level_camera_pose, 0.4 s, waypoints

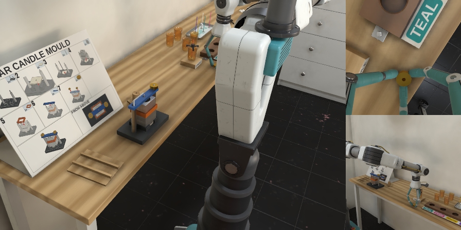R 242 704 1367, 0 100 0, 87 0 -49, 23, tips 0 -18 199, 16 9 199, -15 9 199. Base. Camera 718, 4 59 81, 100 -6 0
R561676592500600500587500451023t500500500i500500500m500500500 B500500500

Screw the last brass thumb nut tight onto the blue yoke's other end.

R558668589500600500591500459008t500506498i492496498m508495498 B500501500
